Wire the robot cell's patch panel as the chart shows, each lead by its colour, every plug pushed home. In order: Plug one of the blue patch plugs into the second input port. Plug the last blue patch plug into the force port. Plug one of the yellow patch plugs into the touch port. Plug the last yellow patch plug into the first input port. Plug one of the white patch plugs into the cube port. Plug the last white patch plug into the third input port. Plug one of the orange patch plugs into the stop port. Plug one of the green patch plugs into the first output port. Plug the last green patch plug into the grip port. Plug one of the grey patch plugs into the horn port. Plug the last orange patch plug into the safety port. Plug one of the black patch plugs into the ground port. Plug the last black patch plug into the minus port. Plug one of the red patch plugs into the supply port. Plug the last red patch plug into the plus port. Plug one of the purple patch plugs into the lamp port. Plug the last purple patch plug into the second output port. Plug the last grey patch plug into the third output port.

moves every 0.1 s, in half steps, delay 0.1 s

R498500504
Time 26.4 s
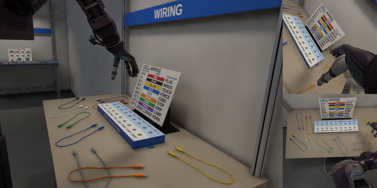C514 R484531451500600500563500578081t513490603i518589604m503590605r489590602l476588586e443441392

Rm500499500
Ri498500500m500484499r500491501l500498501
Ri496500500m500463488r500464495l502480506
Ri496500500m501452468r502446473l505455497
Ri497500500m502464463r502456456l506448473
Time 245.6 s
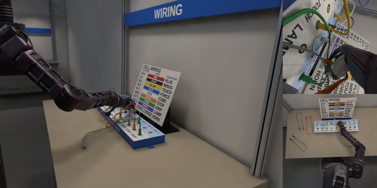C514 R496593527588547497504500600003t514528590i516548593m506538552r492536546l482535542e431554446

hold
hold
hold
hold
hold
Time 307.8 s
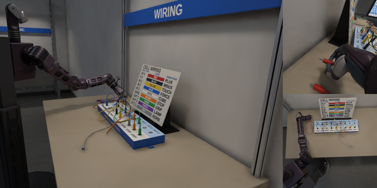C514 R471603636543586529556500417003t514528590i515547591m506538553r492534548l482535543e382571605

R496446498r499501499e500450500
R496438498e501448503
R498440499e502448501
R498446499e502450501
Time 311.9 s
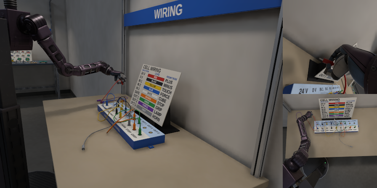C514 R466573614541583463591464519003t514527590i515547591m506538553r491535547l482535543e377546579

R479502452455472505500
R477504451455472505500
R476512455454472504500
R476522455454474502500
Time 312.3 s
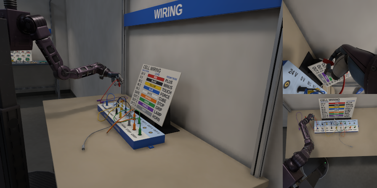C514 R462574605547571448586476545003t514527590i515547591m506538553r491535547l482535543e375550567

R478538458454474502500
R479552461457476501500
R482564469462478501500
R485568477469484500500
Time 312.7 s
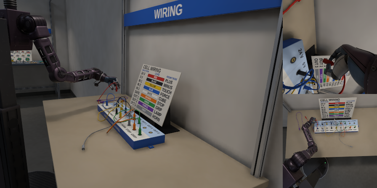C514 R459583597556555438577492563003t514527590i515547591m506538553r491535547l482535543e374551558

R487564485476488499500
R491554491482492500500
R495532497
R497514501497498501500
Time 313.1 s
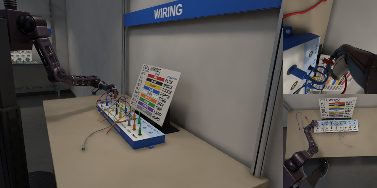C514 R458593594560547435573500568003t514528590i515547591m506538553r491535547l482535543e373551557

hold
hold
hold
R504514500
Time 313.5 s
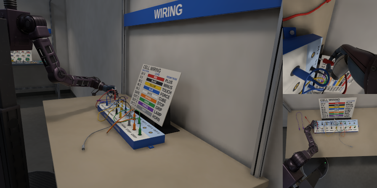C514 R458593595560547435573500568003t514528590i515547591m506538553r491535547l482535543e373551557

R511528501
R510524503
R504510502t501510496i502490495r500501500
Rt501509496i502491495
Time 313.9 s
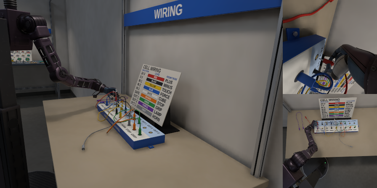C514 R460597595560547435573500568003t514528590i515547592m506538553r491535547l482535543e375551560

hold
hold
R498500499
hold
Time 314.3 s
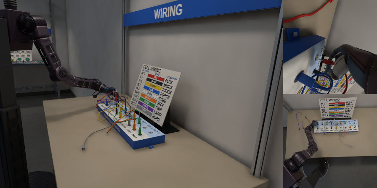C514 R459597595560547435573500568003t514528590i517547592m506538553r491536547l482535543e375551560

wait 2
R501502503
R502506505
R502508505
R498508504
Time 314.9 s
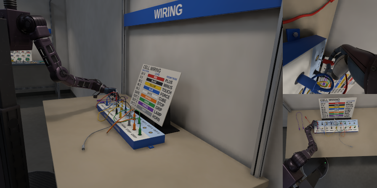C514 R460598595560547435573500568003t514528590i517547592m506538553r491536547l482535543e376550561

R497506501
R497506501
Rt502510496i500490495
R498506499t503512495i501488493
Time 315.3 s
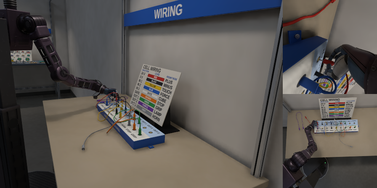C514 R460599596560547435573500568002t513528590i516547592m506538553r491536547l482535543e376550562

R498506499t503514494i502486492
Rt504516492i503485490
Rt505517491i504483489
Rt505519489i504482487
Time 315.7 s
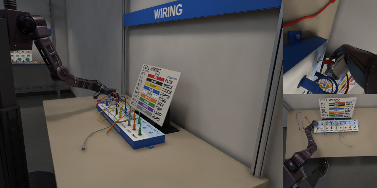C514 R460599596560547435573500568002t512528590i516547592m506538553r491536547l482535543e376550562

hold
hold
R498494499
R498486499
R498484499
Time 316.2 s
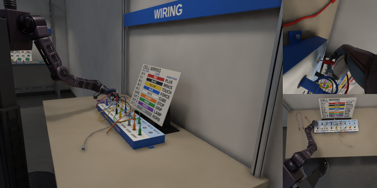C514 R460599596560547435573500568002t512528590i515547591m506538553r491536547l482535543e376550561

Rt504515492i503485491r500501499
Rt503510496i502490495m500500499l500501499
Rt503509496i502491495
Ri502490495
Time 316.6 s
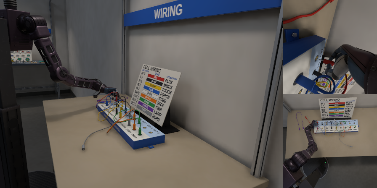C514 R460597595560547435573500568002t513528590i516547592m506538552r492537547l482535543e376550561

hold
hold
hold
hold
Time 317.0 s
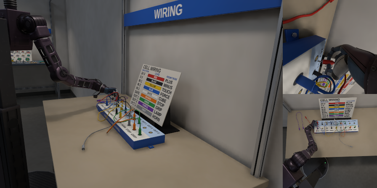C514 R460597595560547435573500568002t513528590i521546592m506538552r492537546l482536542e376550561

R497500501
hold
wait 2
R503502508
R505506512
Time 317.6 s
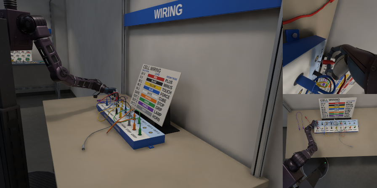C514 R460598596560547435573500568001t513528590i521546592m506538552r492537546l482536542e376550561

R505506512
hold
R499502502
R498504499
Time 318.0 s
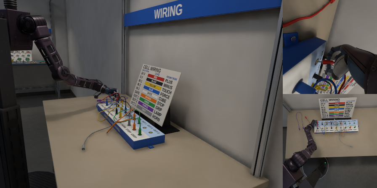C514 R461599597560547435573500568001t513528590i521546592m506538552r492537546l482536542e377550563

R498506499
hold
R497504501
R497504501
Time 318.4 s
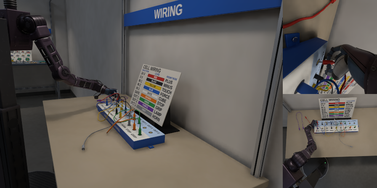C514 R461600597560547435573500568001t513528590i521546592m506538552r492537546l482536542e377549564

hold
Rt504512495i496490494m500500501l500499501
Rt504514493i496488492
Rt505516492i498486491
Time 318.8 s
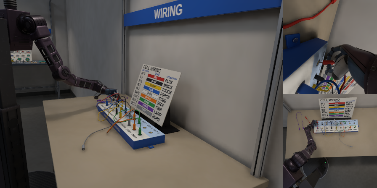C514 R461600597560547435573500568001t511528590i520546592m506538552r492537546l481535543e377549564

Rt505514493i499487491
Rt505510496i500490494
Rt506512495i502488493
Rt505511495i501489494
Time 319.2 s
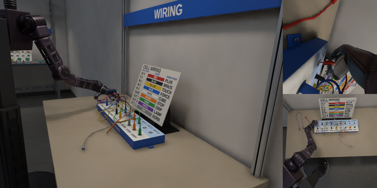C514 R461600597560547435573500568002t510528590i516546592m506538553r492537546l481535543e377549564

Rt506513494i503489493
R496498498t506516492i503486491
R489498495t506511495i502490494l500500499
R485498490t506513494i503489493
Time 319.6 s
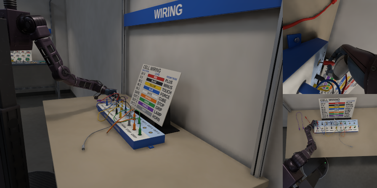C514 R460600597560547435573500568002t510528590i515546592m506538553r492537546l481535543e377550563

R481500488t505511495i502489494
R484504488t505514494i503488492l501500500
R488510492t504516492i503486490
R493514496t503517491i503484489
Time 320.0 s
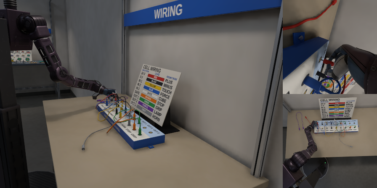C514 R458600595560547436573500568002t514528591i515547592m506538553r492537546l481535542e375551561

R496518500t503519489i504482487
R496518500t503520488i504481486
R496520498
R496520498
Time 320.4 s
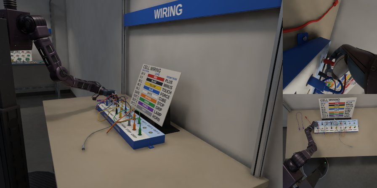C514 R458602595560547435573499568001t513529590i515547592m506538553r492537546l482535542e375550562

R496516498
hold
hold
hold
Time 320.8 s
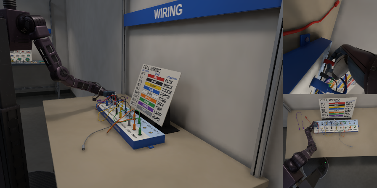C514 R458603595560547436573499568001t512529590i515547592m506538553r492537546l482535542e376550563

hold
R495502497
R495494497
R496494498
R496494500t502515492i503485490
Rt500506498i501494498
